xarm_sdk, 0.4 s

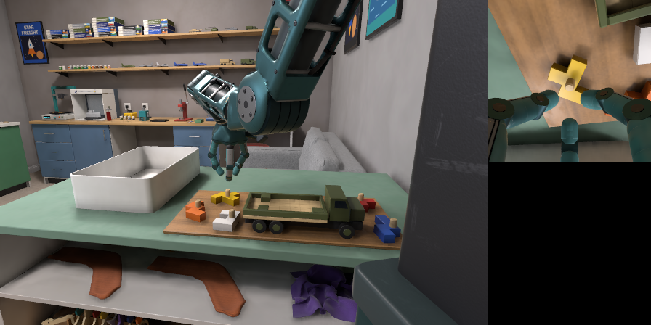R 576 86 102, 18 3 -98, -41 91 -5, 28, tips 0 -22 153, 19 11 152, -19 11 152. Base. Camera -162 183 329, 95 -18 -26, -19 -98 -1
arm.set_servo_cartesian([575.8, 85.7, 102.2, -177.2, 10.1, -155.4])
arm.set_gripper_position(159)
arm.move_thumb(0.0, -22.2, 152.8)
arm.move_index(19.1, 11.0, 152.5)
arm.move_middle(-19.2, 11.1, 152.5)
base.move(0.0, 0.0, 0.0)

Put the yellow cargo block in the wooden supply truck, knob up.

arm.set_servo_cartesian([585.1, 85.8, 75.9, -179.6, 1.1, -155.1])
arm.set_gripper_position(164)
arm.move_index(19.5, 11.1, 152.6)
arm.move_middle(-19.5, 11.1, 152.6)
